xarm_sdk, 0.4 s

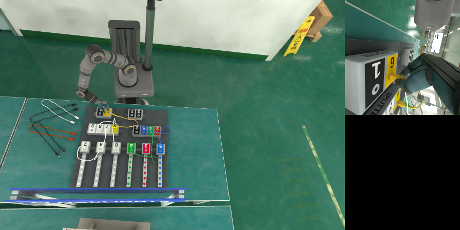R 290 -172 58, 68 18 -72, -26 97 -1, 0, tips 13 35 102, 13 53 106, 6 38 53. Base. Camera 1003 18 1366, -44 20 -88, 14 98 15
arm.set_servo_cartesian([290.2, -171.9, 57.8, -179.3, 44.2, -164.4])
arm.set_gripper_position(0)
arm.move_thumb(12.9, 34.5, 102.1)
arm.move_index(12.5, 53.0, 106.2)
arm.move_middle(5.5, 37.8, 52.7)
base.move(0.0, 0.0, 0.0)

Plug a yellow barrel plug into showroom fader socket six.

arm.set_servo_cartesian([293.0, -171.9, 50.7, -178.8, 43.9, -155.3])
arm.move_thumb(17.9, 64.0, 85.1)
arm.move_index(21.1, 15.5, 83.7)
arm.move_middle(5.5, 37.3, 53.4)
base.move(0.1, -0.1, 0.0)
